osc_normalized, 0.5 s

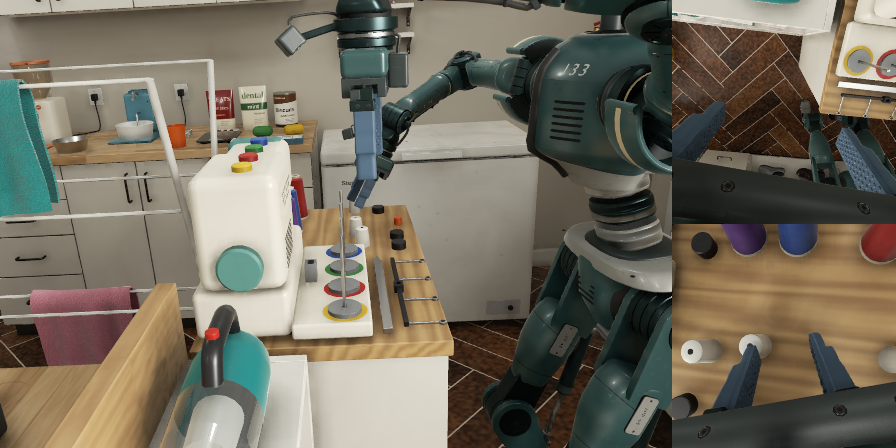R 422 -348 73, 48 7 -88, 15 -99 0, 49. L 501 306 328, 0 0 -100, -25 -97 0, 110. Base. Camera 619 960 480, -10 -94 -33, -99 13 -5

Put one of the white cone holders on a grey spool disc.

[-0.092, -0.639, -0.005, -0.001, 0.026, 0.083, 0.12, 0.000, 0.000, 0.000, 0.000, 0.000, 0.000, -1.00, 0.000, 0.000, 0.000]
